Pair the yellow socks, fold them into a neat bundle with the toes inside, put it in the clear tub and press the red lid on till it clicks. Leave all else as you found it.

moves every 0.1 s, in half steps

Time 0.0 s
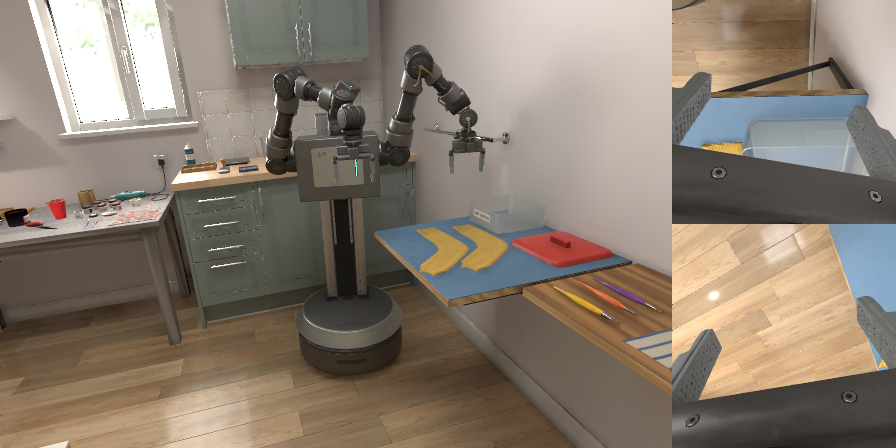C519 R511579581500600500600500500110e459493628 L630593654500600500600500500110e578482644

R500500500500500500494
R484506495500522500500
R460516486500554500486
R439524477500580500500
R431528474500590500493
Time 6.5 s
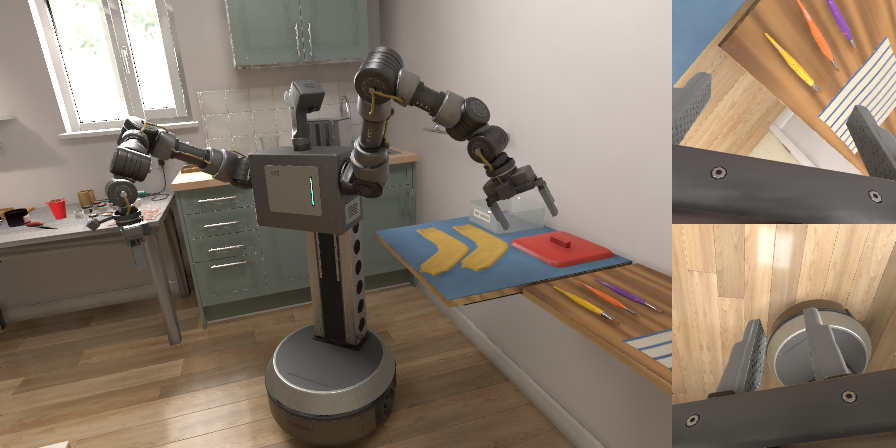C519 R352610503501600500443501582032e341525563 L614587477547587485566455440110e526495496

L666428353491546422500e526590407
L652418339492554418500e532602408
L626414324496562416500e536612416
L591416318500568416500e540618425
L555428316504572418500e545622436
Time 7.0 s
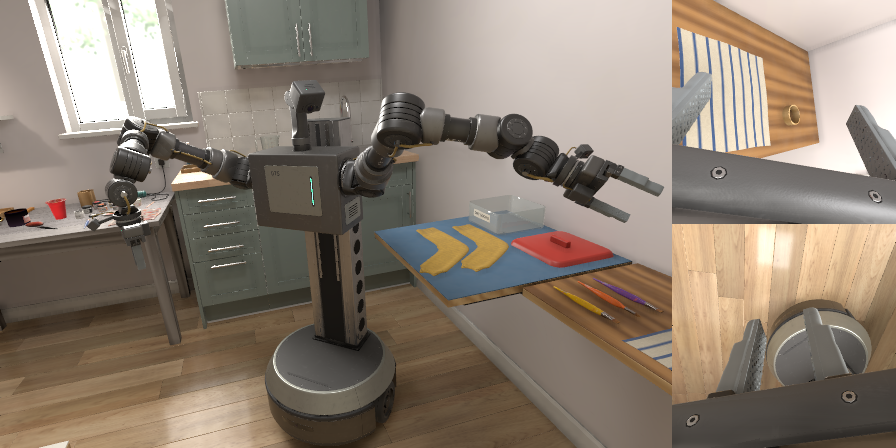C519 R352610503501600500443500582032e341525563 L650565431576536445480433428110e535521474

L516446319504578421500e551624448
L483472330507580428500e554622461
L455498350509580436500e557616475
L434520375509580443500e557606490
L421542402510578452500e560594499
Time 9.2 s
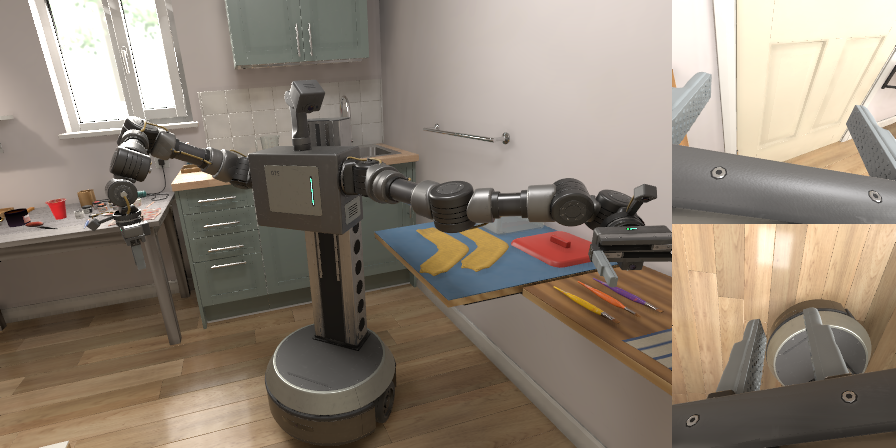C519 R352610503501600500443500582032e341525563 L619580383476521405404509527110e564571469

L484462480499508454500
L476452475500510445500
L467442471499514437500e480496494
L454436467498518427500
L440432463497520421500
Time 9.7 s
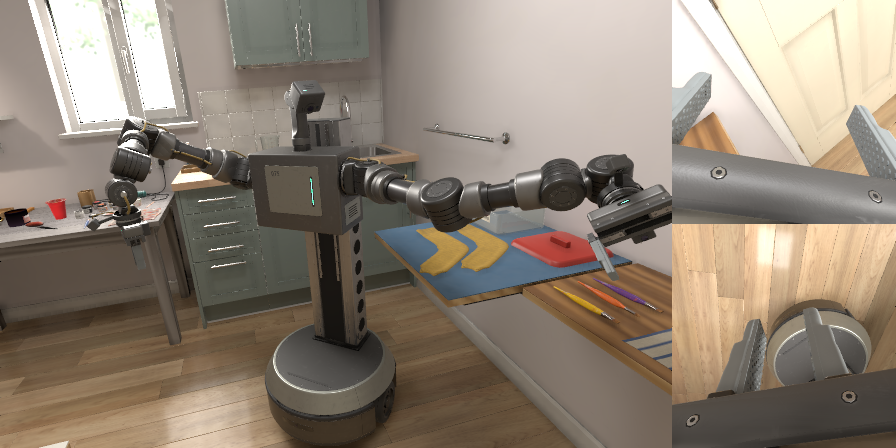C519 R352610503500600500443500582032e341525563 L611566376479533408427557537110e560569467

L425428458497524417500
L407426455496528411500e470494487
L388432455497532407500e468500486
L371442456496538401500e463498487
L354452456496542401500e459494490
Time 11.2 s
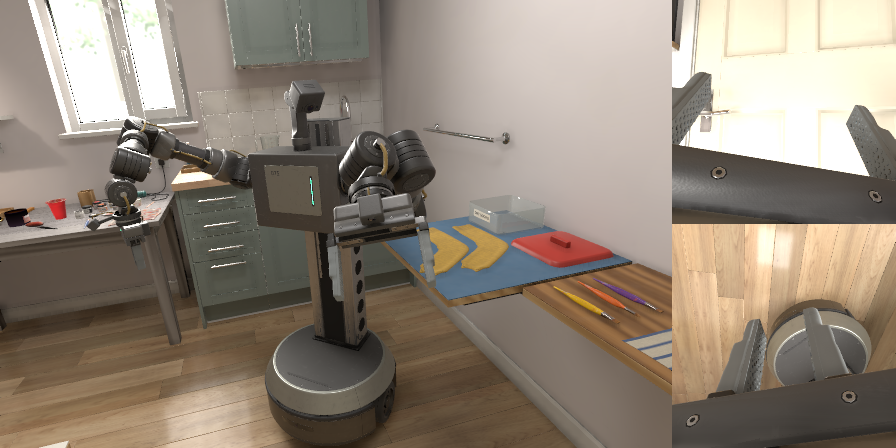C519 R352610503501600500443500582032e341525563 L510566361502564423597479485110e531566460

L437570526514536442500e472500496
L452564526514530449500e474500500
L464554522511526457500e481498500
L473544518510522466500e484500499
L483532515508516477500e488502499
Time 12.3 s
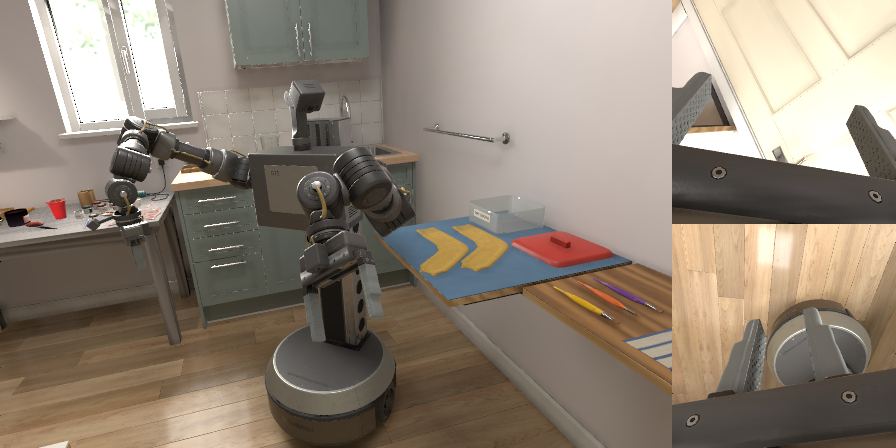C519 R352610503501600500443500582032e341525563 L498583368513570429571444457110e525567460

hold
L494496501500502500500
L476488501498510499500
L448478502495518497500
L418466508492530494500e481480500
L387456514490540493500e474468502
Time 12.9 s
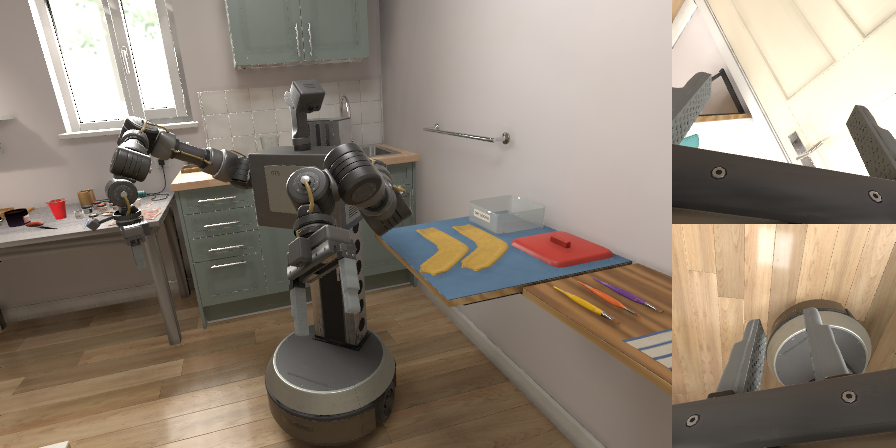C519 R352610503501600500443500582032e341525563 L489579368505567426564441451110e522565460

L364446525487550491500e470464502
L341444541487560487500e461460505
L328448561488568482500e458456509
L316454582487574480500e456450512
L316466604486580474500e455446514
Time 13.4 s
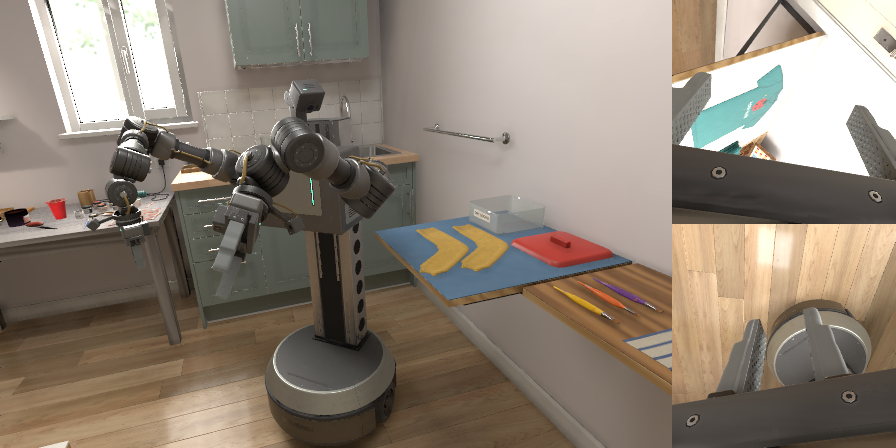C519 R352610503501600500443500582032e341525563 L448566381473560425523428434110e512554461

L324482626489584466500e453442520
L340502644492586461500e453438524
L365524658497586457500e455438528
L400546659499582454500e459438530
L434560658503578449500e458436535
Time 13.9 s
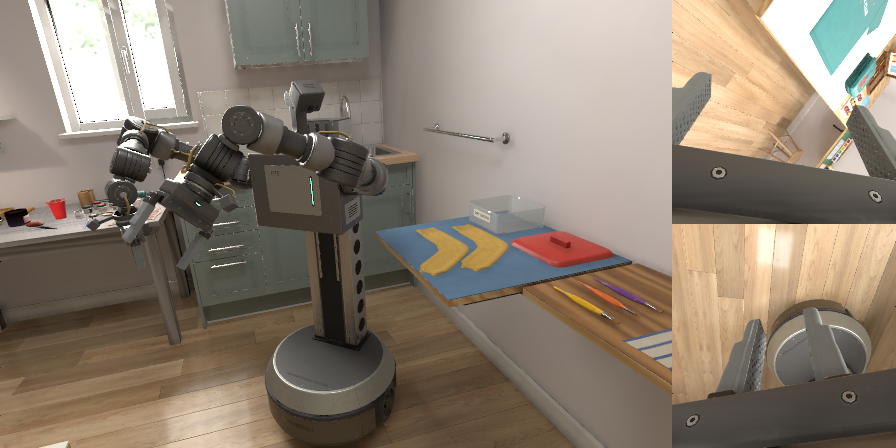C519 R352610503501600500443500582032e341525563 L412567413449569448458428445110e500538468

L472568644506570447500e461440537
L502572631512564446500e462440540
L529570612514554447500e470446538
L550562598517546449500e473450537
L562552580516536453500e477456535
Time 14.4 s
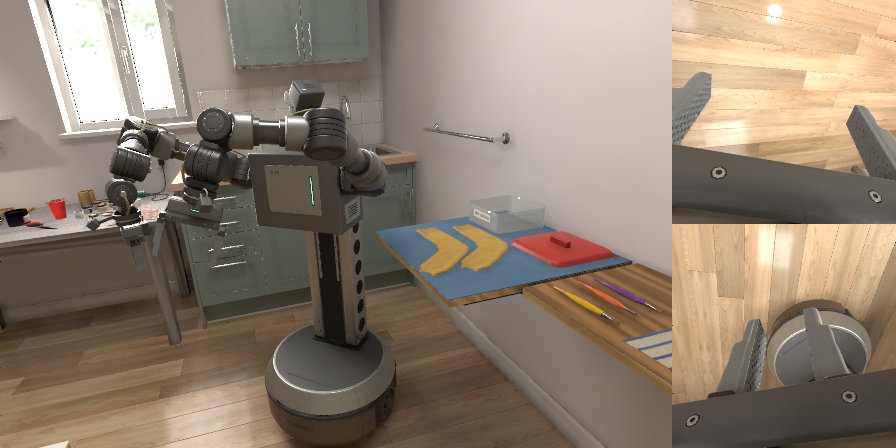C519 R352610503501600500443500582032e341525563 L411586449470594483407467483110e492524477

L566538563518528459500e481462533
L565528550516520465500e483468529
L557518537514514471500e485474526
L546512528512510479500e490480519
L531506518508506484500e490486515
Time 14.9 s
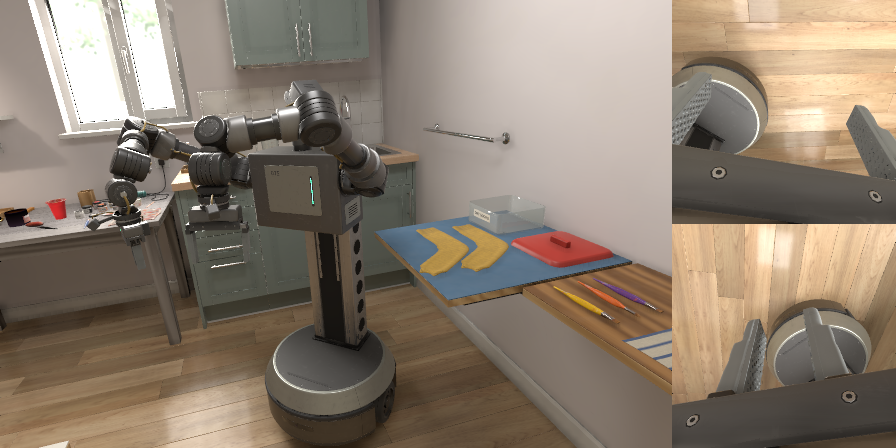C519 R352610503501600500443500582032e341525563 L426593461496600498400496498110e488516484

L518502509e492492509
hold
hold
hold
B500500501
B500500504
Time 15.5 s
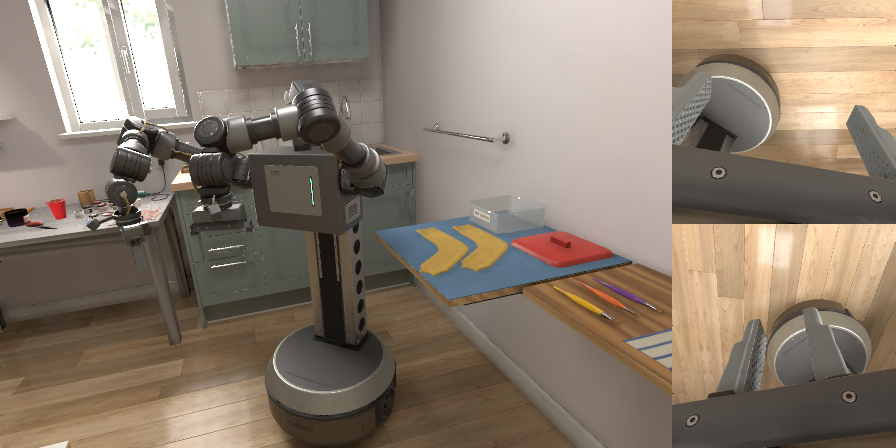C519 R352610503501600500443500582032e341525563 L429593462500600500400500499110e488515485

B500500510
B500500518
B500500524
R504498498 L503500500 B500500530
B500500536
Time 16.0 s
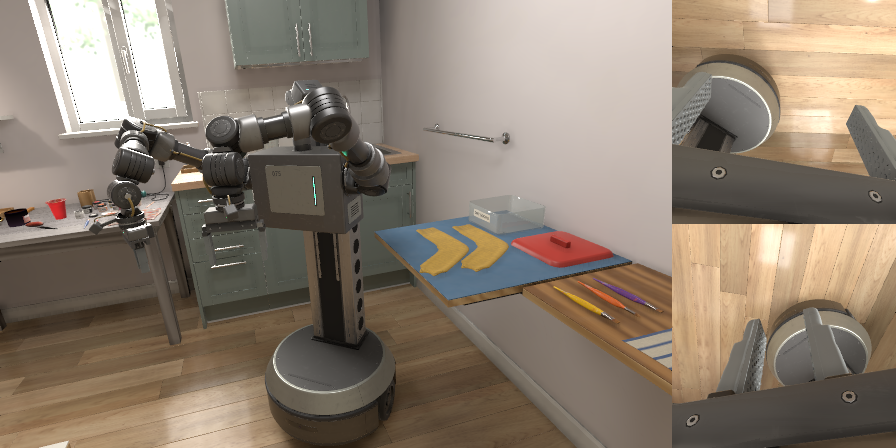C519 R359610495501600500438501578032e344525554 L438593459500600500400500492110e495515486

B500500541
L503500500 B500500547
R501500498 B500500552
B500500557
B500500562
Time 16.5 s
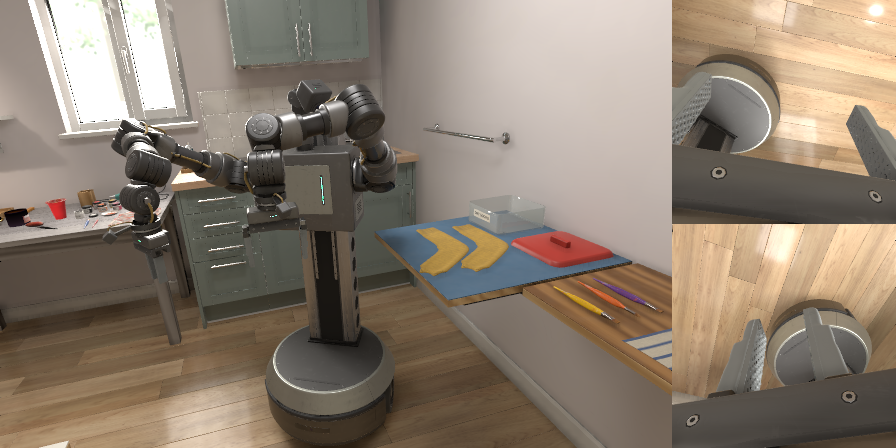C519 R379610476501600500425500566032e355525532 L464593455500600500403500475110e515515492

B500500566
B500500571
L503500500 B500500574
B500500578
R503498501 B500500579
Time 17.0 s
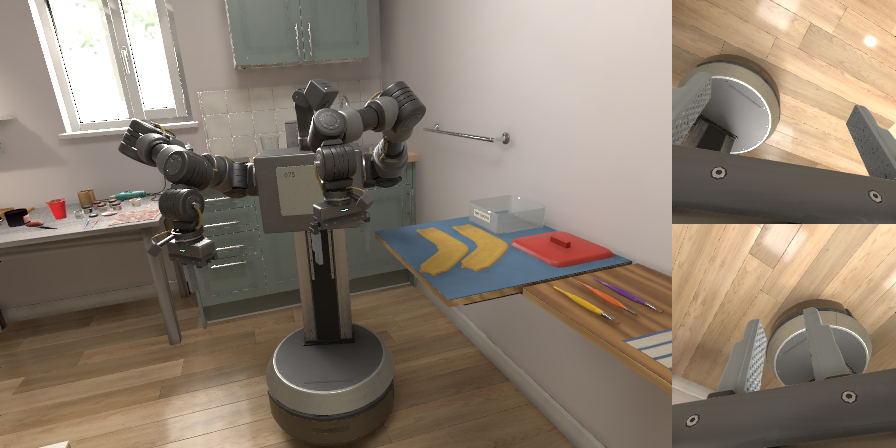C519 R411610458501600500412500547032e376525503 L498593457500600500412500453110e542515507

B500500583
B500500586
B500500586
B500500586
R500500500 B500500587
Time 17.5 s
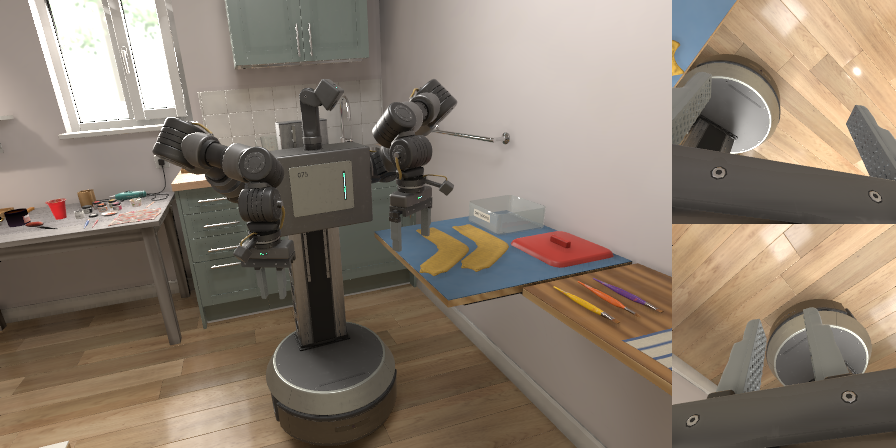C519 R462610446500600500401500514032e411525479 L544593474500600500432500426110e568515532

B500500589
B500500589
B500500588
L500498502 B500500586
B500500586
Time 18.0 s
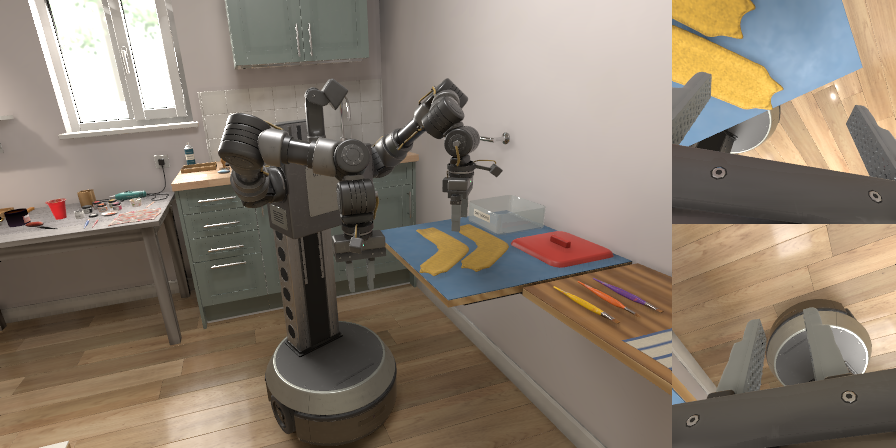C519 R512610450500600501402500482032e453525465 L581593503500600500460500409110e584515566

B500500582
B500500581
B500500577
B500500574
B500500571
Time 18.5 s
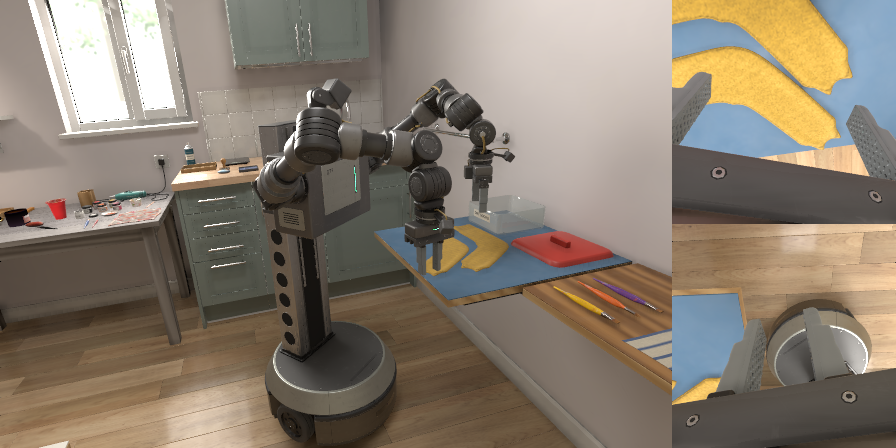C519 R549610465500600501410500457032e492525465 L602593534500600500485500401110e589515600

B500500567
B500500561
R498500499 L498500499 B500500557
B500500552
B500500546
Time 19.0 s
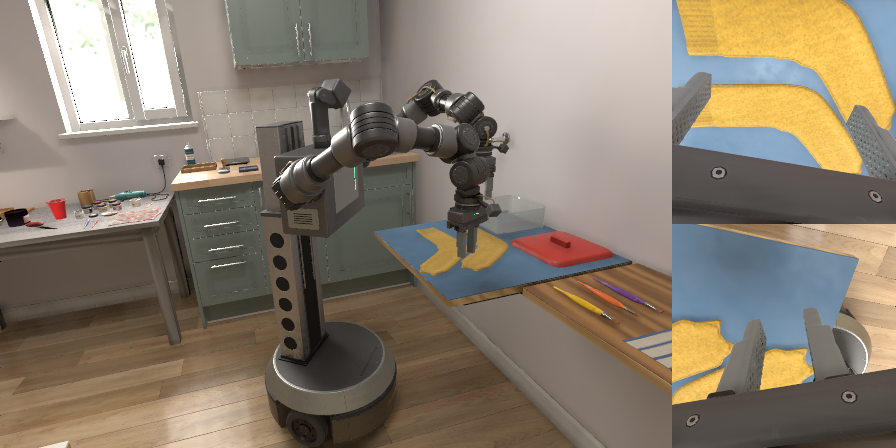C519 R578610487500600501422500437032e522525473 L614593566500600500508500400110e586515625

R498500499 B500500540
B500500535
L500500497 B500500529
R497498500 B500500523
B500500517
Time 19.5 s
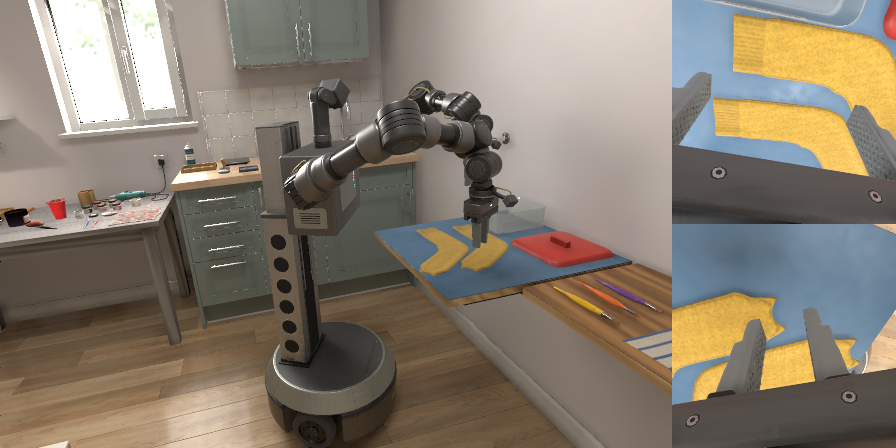C519 R593610502500600500431500427032e537525479 L617593586500600500522500402110e582515639

R497500497 L499498499 B500500510
hold
hold
hold
E493501
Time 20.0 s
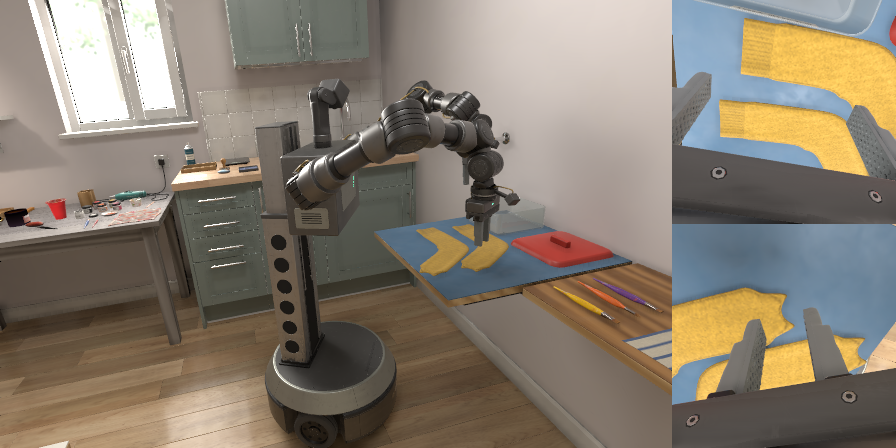C519 R594610504500600501433500426032e539525480 L617593588500600500523500403110e582515640

E473502
E443505
E410508
E381511
E360513
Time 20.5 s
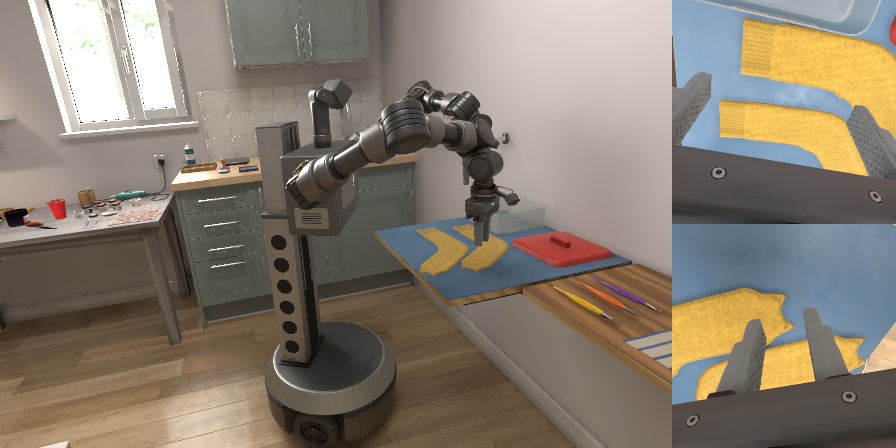C519 R594610504500600501433500426032e539525480 L617593588500600500523500403110e582515640

E347514
L499500502 E347514
E358513
E380511
R500500502 E410509
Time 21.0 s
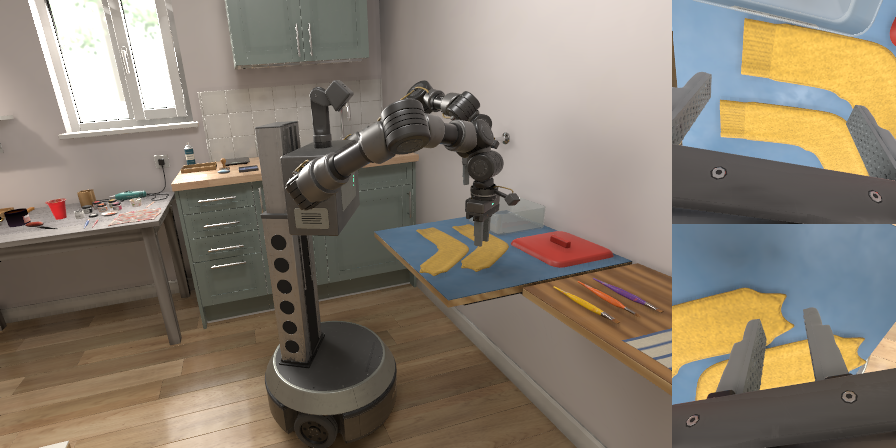C519 R594610504500600501433500426032e538525480 L617593588500600500523500403110e582515641

E445505
hold
hold
hold
hold
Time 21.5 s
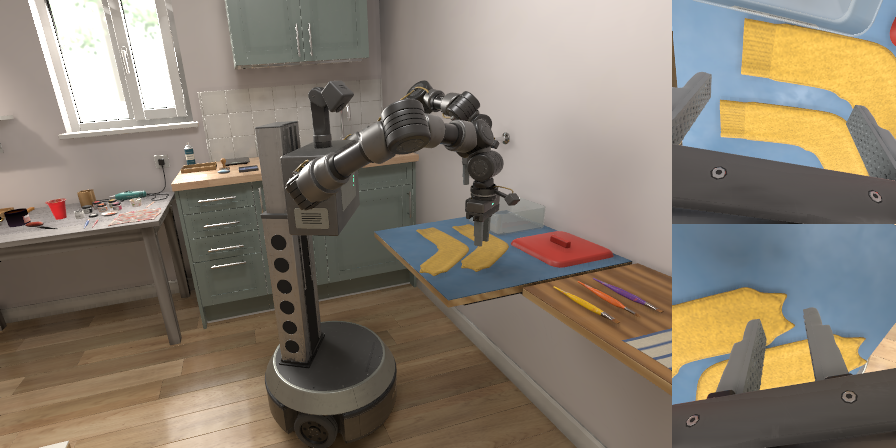C519 R594610504500600501433500426032e539525480 L617593588500600500523500403110e582515641

hold
hold
R499516512500498500500 L495532507500498500460
R500532522 L489566514500498500460
R500546531500496500500 L488594520500496500460
R502550535500496500500 L487600522500496500460
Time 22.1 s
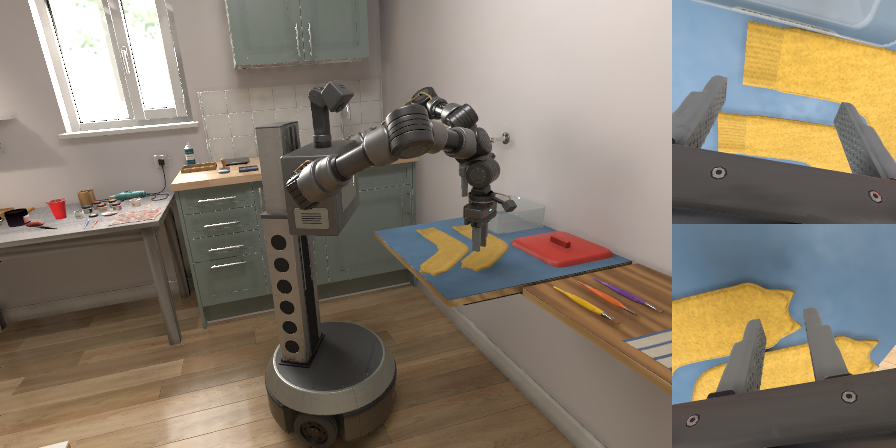C519 R594616508500600500434500425032e541528481 L615604590500600500525500403087e586521645

R498554537500496500500 L484604521500496500460
R498552532498496501500 L484602521500496500460
R498548528500496500500 L487590518500496500473e525550514
R499546521500496500500 L491576513e518542509
R498544510 L495558507e513534504
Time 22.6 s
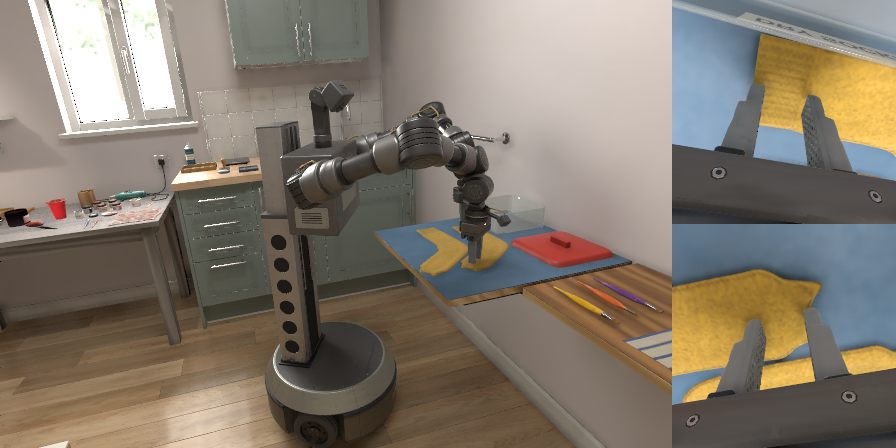C519 R594629516500600500437500423032e547536483 L612628595500600500528500404032e594535650

R498540505500500500492 L496546502500500500492e511530499
R503524505 L501526497
R505510506500500500490 L502510495500500500490
R504510504500500500490 L503510492498500501490
R505510506500500500490 L504510489498500501494
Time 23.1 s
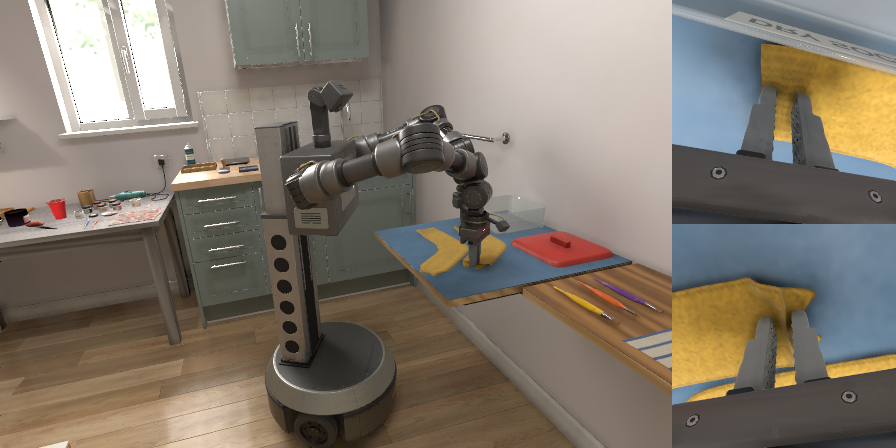C519 R595633517501600500437500423014e549539484 L612633595501600500528500404014e595539649

R506508504498500501494 L504510489
R507508505499500503494 L504510489501500502493
R506510504 L504510489
R506510504 L504510489500500500495
R506510504
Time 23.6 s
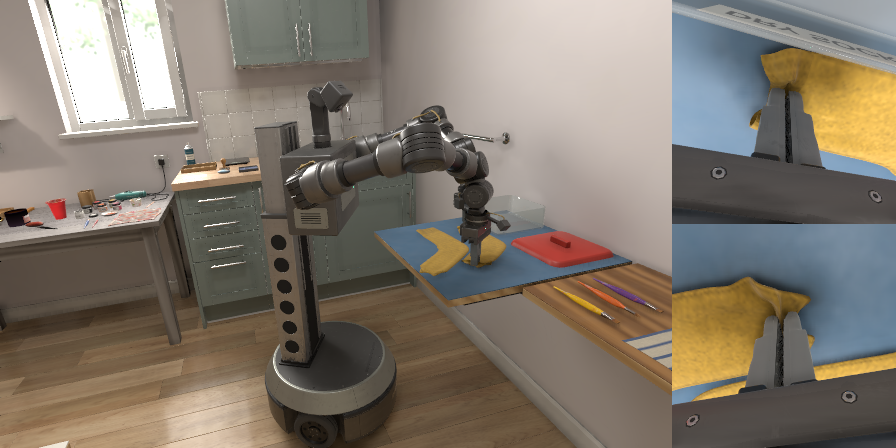C519 R596633519500600500436500423003e550539486 L612633593501600500529500404002e595539646

R504504503 L503504496
R503474501 L501474497
R500436500 L499438498
R487400497e468432498 L487402497
R472390494e457424495 L470388497
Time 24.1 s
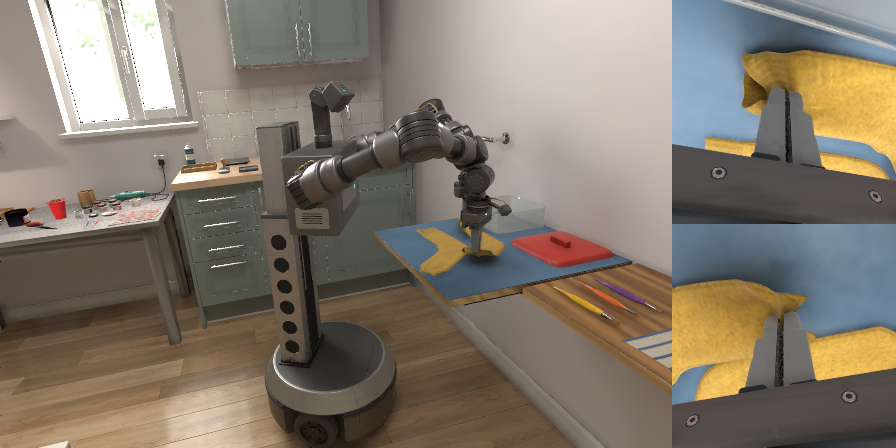C519 R596623519500600500437500423002e547532486 L612623592500600500529500404002e593532648

R464400491 L459400494
R463422489 L459422494
R476456492 L473456496
hold
hold
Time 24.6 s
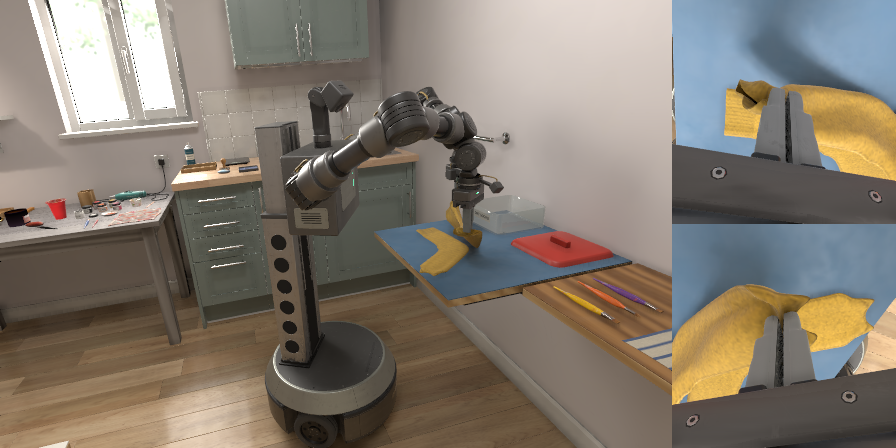C519 R589606517500600500437500423002e538521484 L604606591500600500529500404002e587521649

hold
hold
hold
hold
hold
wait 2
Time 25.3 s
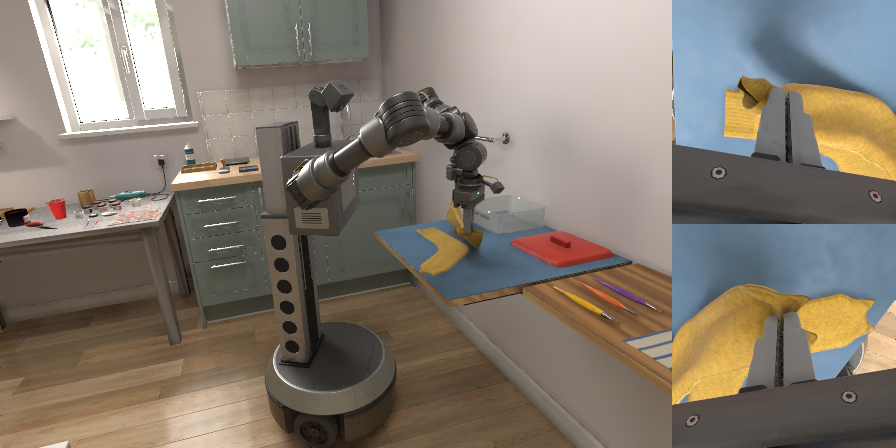C519 R589606517500600500436500423002e539521484 L604606591500600500529500404002e587521649

hold
hold
R471504492500496500500 L466504495500498500500e496494500
R444512486500494500500 L433512491500494500500
R429526484502494499500 L419526491500494500500
R434544488 L428542496
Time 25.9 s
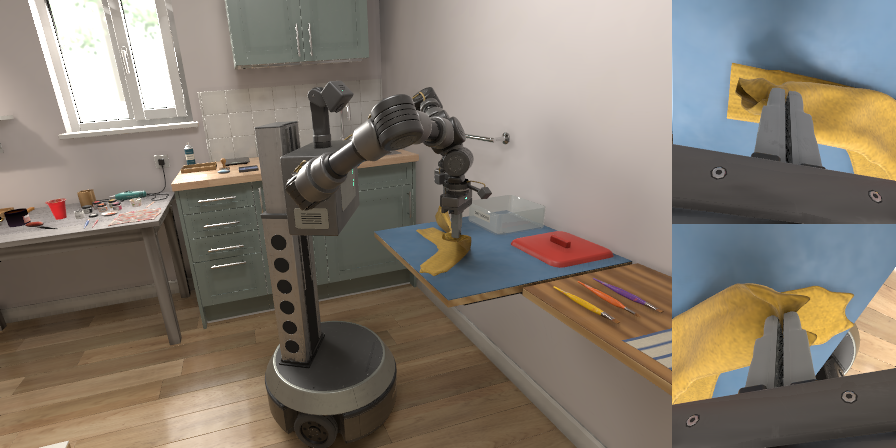C519 R578610514500600500439500421002e534522477 L592610590501600500531500405002e587522649

R447558497500498500500 L445558501
R455564505 L456564506
R455562509e505528484 L457564508
R455556509e505526488 L457556508
R464552505e509528491 L462552505
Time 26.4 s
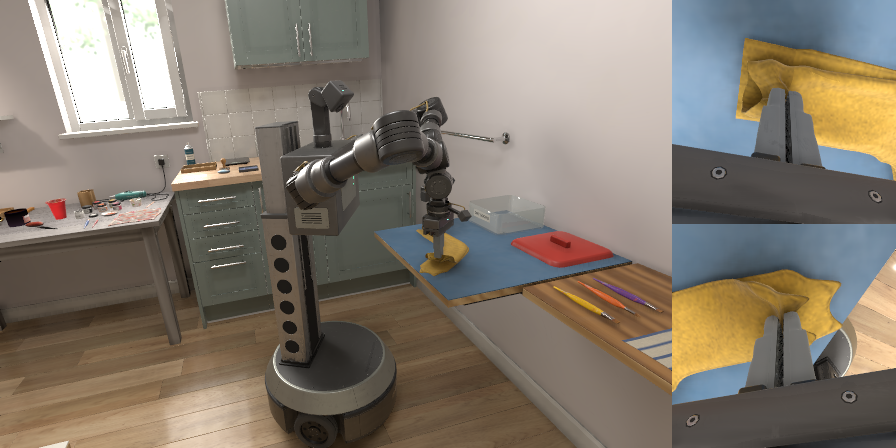C519 R566625516500600500440500420002e533530471 L580625591500600500531500405002e592530647

R477548503500500500518 L476548505500500500519
R485530496 L487532509
R488512490501500502538 L493512513500500500540
R489500487 L495498516
R489494487500500500500 L495492516
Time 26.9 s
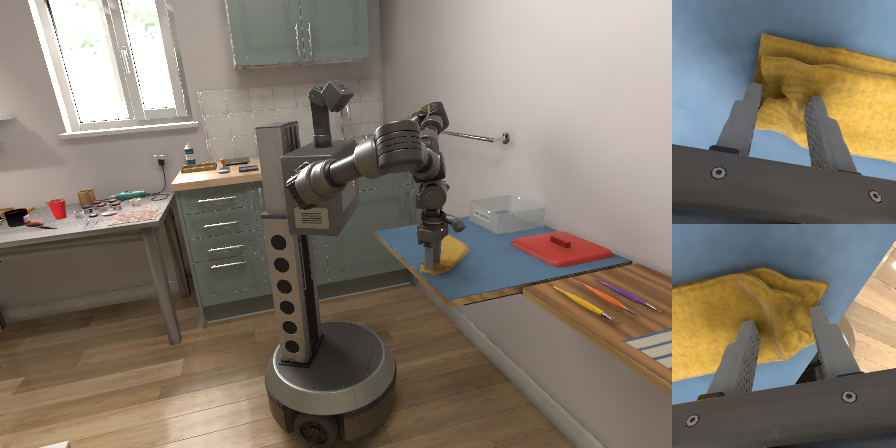C519 R563630514500600500440500420041e533534468 L577630594500600500532500405042e594535646

R494476492 L496470511e490472516
R501454497 L500444509e481454521
R511436499 L505424524e477444543
R522428500500500500506 L512420546e477446565
R535442503 L518436567e479458587
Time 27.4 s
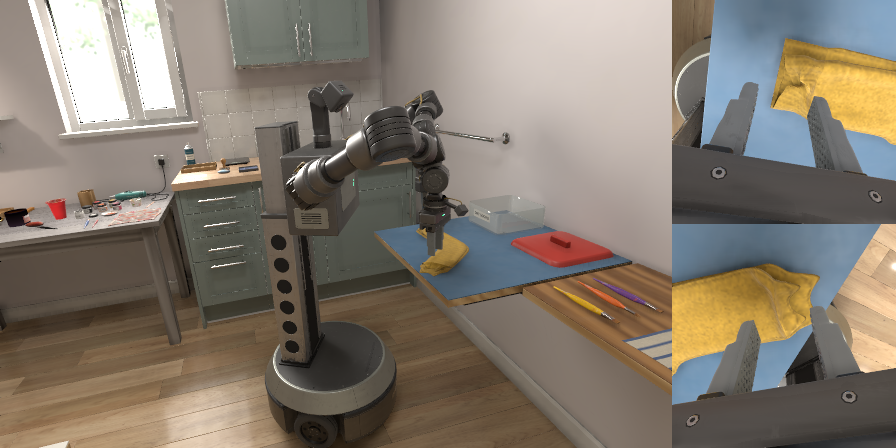C519 R565617513500600500440500420042e528527468 L578615601501600500531499405042e589524656

R541462502 L525452586501502502500e480472599
R530484501 L527464594
R512494501 L526464597500502500500
L523466596500502500500e467488604
L525464595e452474596
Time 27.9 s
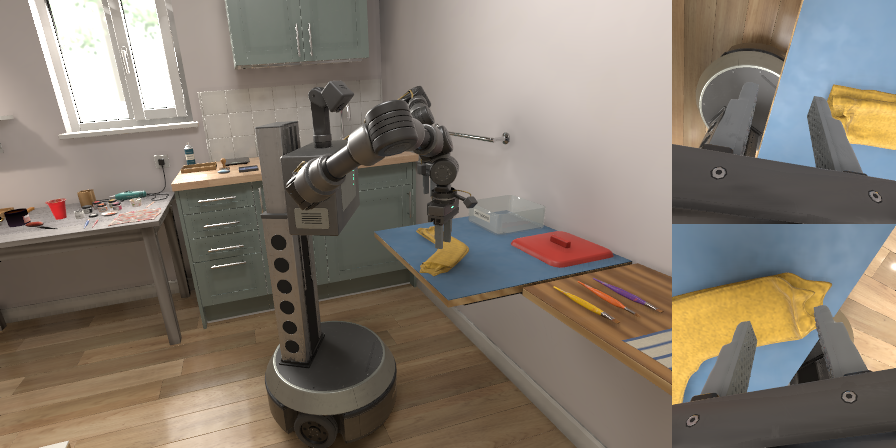C519 R570614513500600500440500420047e529524471 L584606622500600499530499405042e583520682

L525464595e448476589
L524466593502502499500e446480581
L523468587e447482569
L519472573e456488556
L513482543e476496532
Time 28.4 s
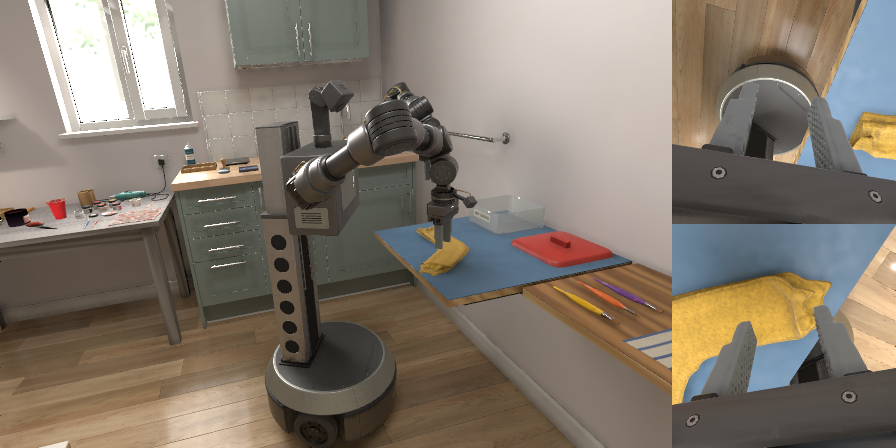C519 R570614513500600500440500420047e529524471 L591597646500600499529499404042e570515703

L505494515
R502500499
hold
L500500500500502500500
hold
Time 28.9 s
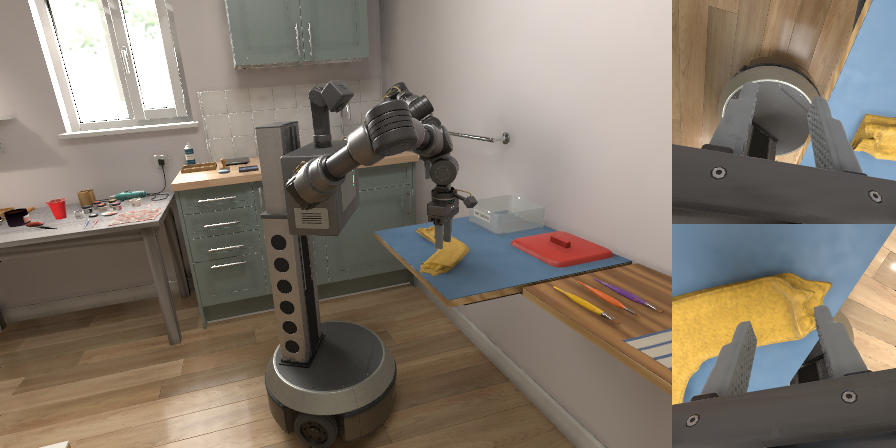C519 R570614513500600500440500420047e529524471 L591597647500600500528500404042e569515704

hold
hold
R488532508500502500500
R477564516
R473582518500502500500
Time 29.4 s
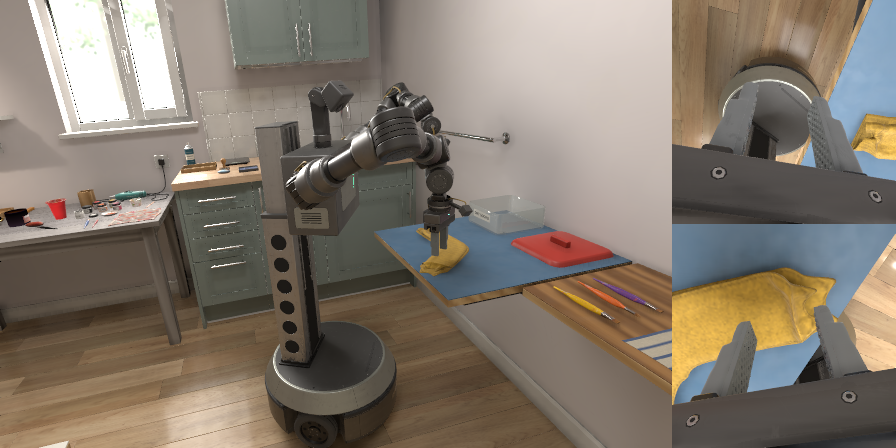C519 R567622515500600500439500421047e532528471 L591597647500600500528500404042e569515704

R479576515e527542500
R485566510e524536504
R492550506500500500488
R501528506
R504514509500500500490
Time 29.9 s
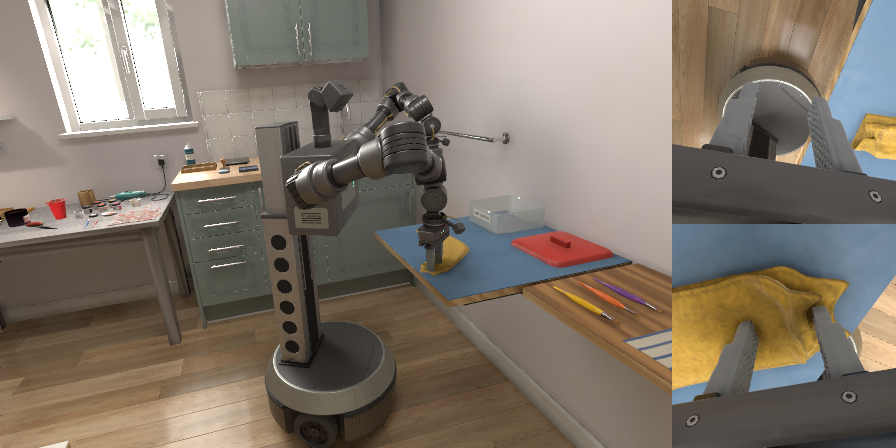C519 R565633518501600500439501421038e537536471 L591597647500600500528500404042e569515704

R507514510499500503490
R506514508499500503490
R509514509499500503490
R505514506499500503490
R509514509499500503490
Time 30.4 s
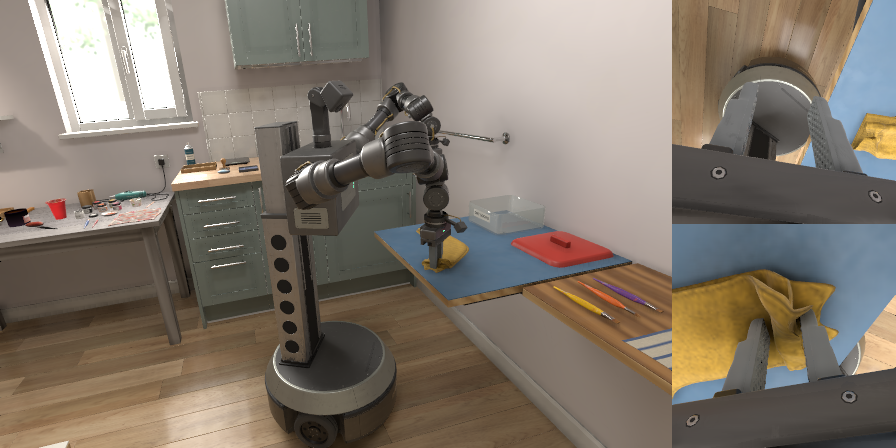C519 R567633520501600501438501421026e539536473 L591597647500600500528500404042e569515704

R510514511498500501490
R508514507498500501490
R503510501499500503492
R504492507499498503492 L501500497
R508470516500496500492
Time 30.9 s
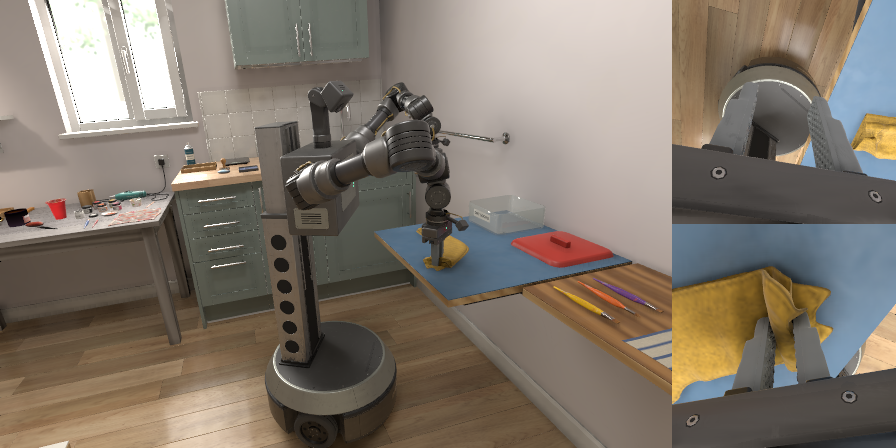C519 R568633522500600500439500421016e540535475 L591597647500600500528500404042e569515704

R513446527500488500500
R514432533500482500500
R513438536500478500500
R513452531500478500500e501460533
R509472518 L501500497
